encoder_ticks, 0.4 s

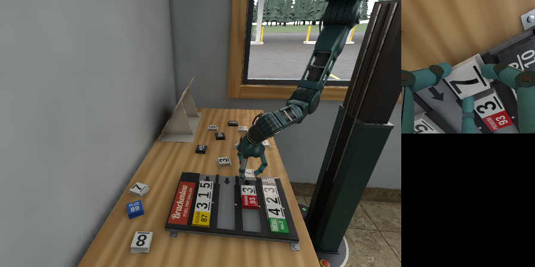R joints -52 26 68 -39 -106 -77, 394 289 49, 0 0 -100, -52 85 0, 50, tips 0 -34 152, 25 14 151, -32 18 152. Torso joints 812. Base. Camera 484 976 573, 12 -88 -47, -99 -13 -1
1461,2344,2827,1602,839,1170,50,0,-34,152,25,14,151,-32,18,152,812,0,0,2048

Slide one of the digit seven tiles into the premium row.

1458,2349,2808,1604,852,1187,35,0,-22,149,17,10,148,-17,7,147,812,0,0,2048
